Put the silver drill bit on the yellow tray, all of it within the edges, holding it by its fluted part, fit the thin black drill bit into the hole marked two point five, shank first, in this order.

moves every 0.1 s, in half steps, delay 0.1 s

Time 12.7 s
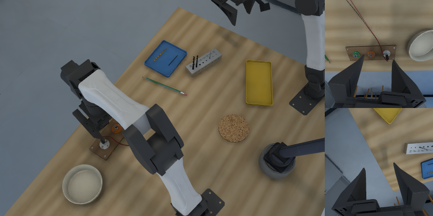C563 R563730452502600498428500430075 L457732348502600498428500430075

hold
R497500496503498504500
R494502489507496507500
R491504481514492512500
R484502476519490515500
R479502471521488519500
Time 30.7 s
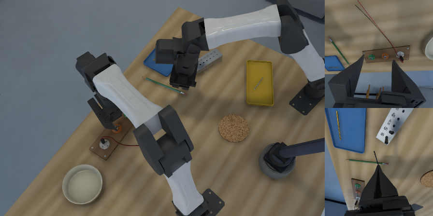C563 R510738399486599504598514484001 L469729355509599508418512444075

R542480460524468498500 L586474542522532488500
R543482466524468500500 L586474542520532486500
R546482470524468500500 L587472544520532486500
R548484474524468500500 L586470542520534486500
R549484476522470500500 L586470540522534486500
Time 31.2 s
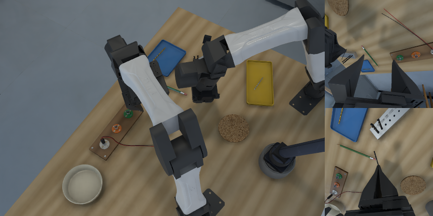C563 R519734391485597518598513511001 L487723365522595520409528469075

R549486479523470502500 L586470542522534486500
R550486483525468502500 L588470542522534486465
R553488487525468502500 L588470542522534486500
R551488489525468502500 L586476540520532484500
R553488491525468502500 L584480540518532485500
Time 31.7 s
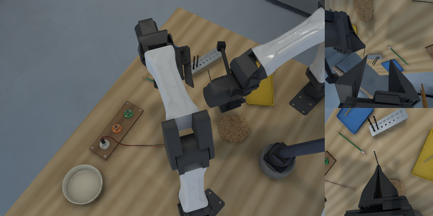C563 R533731385476591534591508542001 L511716376542586528410542505049

R556488493525468504500 L584480542517534483500
R556488497523470504500 L584478542519534483500
R553488501523470504500 L584476542519534483500
R547490502523472504500 L581478537517532483500
R545492502521474505500 L579484535515530483500
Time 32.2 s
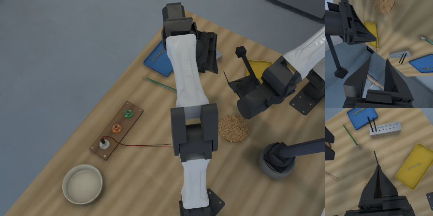C563 R546728384464583543576500564001 L531710386561575526422551536040

R537494502517478503500 L569494527512524488500
R529496503513484502500 L558504521509518490500
R518498501509490503500 L540512511505512495500
R512500500506492501500 L530516507504506497500
L519514505
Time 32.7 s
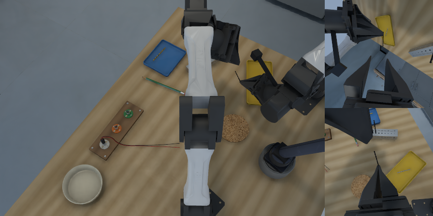C563 R554727384455576547565493575001 L546709392572566520435554554040

L513512502500502498500
hold
hold
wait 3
L501510496
L503516493495502497500
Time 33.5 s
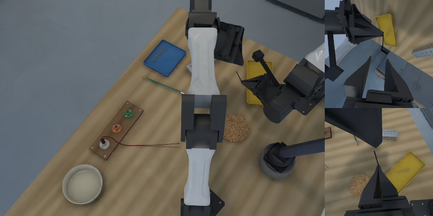C563 R555727384454575547564491577001 L549711392573565520437554556040

L507522491
L509522490495504497500
L506528489493502497500
L509528490495502497500
L510530490
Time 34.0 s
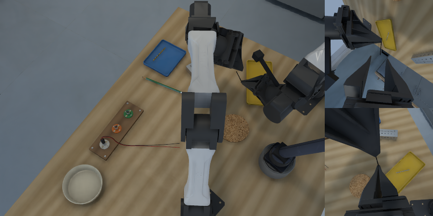C563 R555727384454575547564491577001 L549716391574565516438557554040

L513528492500500498474
L513520492500500498500
L511512492
L509506494
L507504495
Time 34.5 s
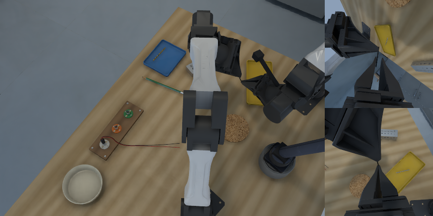C563 R555727384454575547564491577001 L552723389575564515439559553014

hold
L504498497
hold
hold
hold
L506494497
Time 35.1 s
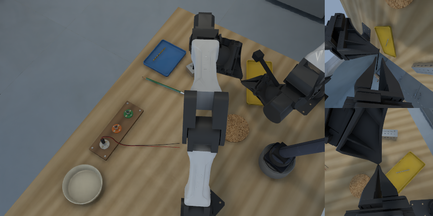C563 R555727384454575547564491577001 L552724388575564515439559553014

L508490497502500500486
L506492497
hold
hold
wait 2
R502498500502500502523
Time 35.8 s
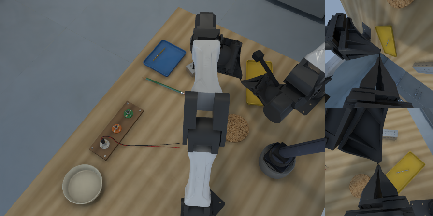C563 R555727384454575547564491577001 L553724388575564515439559554001

hold
hold
hold
R504498499500500500500
R511494496
R520486497496502503500
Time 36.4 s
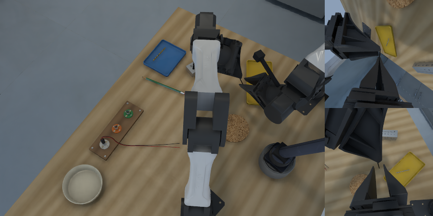C563 R555727384453575547564492576024 L553724388575564515439559554001

R525480502493504505500
R531478515488508510500 L499498504500498502500
R538478532482512513500 L493502517501494508500
R543480548477516518500 L488508535505492515500
R544482557475516520500 L478516548506488521500
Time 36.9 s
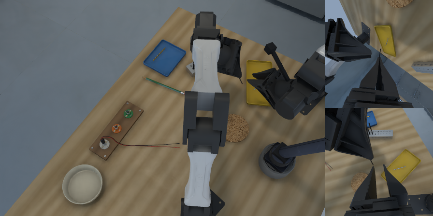C563 R561722387451575544568501573024 L552724389573566516437557553001

R543482564475518522500 L471524558504484526500
R546480565475518522500 L467528567505480530500
R543482560479516522500 L465530571507478531500
R539486552483512519500 L467528570509478531500
R533492541486510515500 L467528570509476529500
